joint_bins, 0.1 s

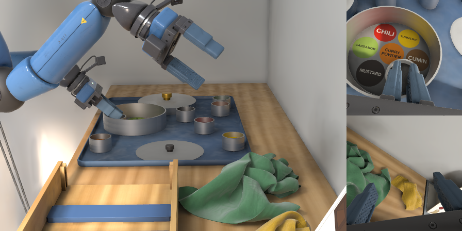R joints 18 17 117 0 -79 122, 627 -397 281, 78 -26 -57, 29 -66 69, 94. L joints -35 -24 120 -31 -59 -136, 415 102 51, 73 2 -68, 3 -100 0, 14. Torso joints 747. Camera 546 -1460 491, 2 96 -27, 100 -2 -2

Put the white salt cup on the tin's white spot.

128 128 128 128 128 128 255 128 128 135 131 123 122 39 128
